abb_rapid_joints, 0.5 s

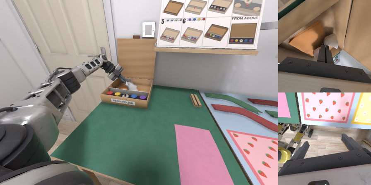R joints 118 78 -91 117 109 -111 5, 330 -341 167, 0 0 -100, 61 -79 0, 110. L joints 82 59 -72 39 117 -77 46, 581 489 71, 47 -47 -75, 77 -19 61, 2. Torso joints 273. Base. Head 34 32. Camera 114 50 368, 70 47 -53, 56 -83 0
T_ROB_R: MoveAbsJ [118.5,77.8,-90.5,117.4,108.9,-111.0,5.4], vmax, fine, tool0;
T_ROB_R: g_MoveTo 109.5;
T_ROB_L: MoveAbsJ [82.2,58.7,-71.7,39.2,116.7,-77.0,45.9], vmax, fine, tool0;
T_ROB_L: g_MoveTo 2.0;
Set_torso [273.2];
Set_base [0.0,0.0,0.0];
Set_head [34.0,32.1];

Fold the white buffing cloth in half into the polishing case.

T_ROB_R: g_MoveTo 110.0;
T_ROB_L: MoveAbsJ [81.6,57.9,-70.5,37.5,115.2,-78.3,31.4], vmax, fine, tool0;
T_ROB_L: g_MoveTo 1.7;
